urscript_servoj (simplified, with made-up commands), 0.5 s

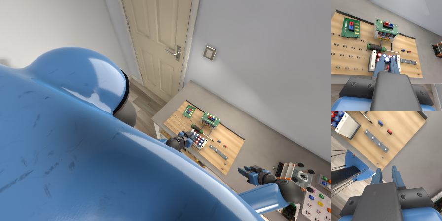R joints 27 -9 124 20 -111 -71, 377 -288 156, 19 25 -95, 78 -62 0, 30. L joints -49 -32 126 -34 -51 62, 357 41 155, 77 -23 -59, -10 -96 25, 17. Torso joints 766. Base. Camera 79 43 874, 36 32 -88, 66 -75 0
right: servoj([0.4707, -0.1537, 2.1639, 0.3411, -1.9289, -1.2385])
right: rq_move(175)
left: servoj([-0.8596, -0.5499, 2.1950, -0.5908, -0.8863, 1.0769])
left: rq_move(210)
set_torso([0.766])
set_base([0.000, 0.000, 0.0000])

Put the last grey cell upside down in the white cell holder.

left: servoj([-0.9324, -0.5521, 2.1044, -0.7693, -0.7483, 0.9308])
left: rq_move(255)
set_base([0.000, 0.000, -0.0001])
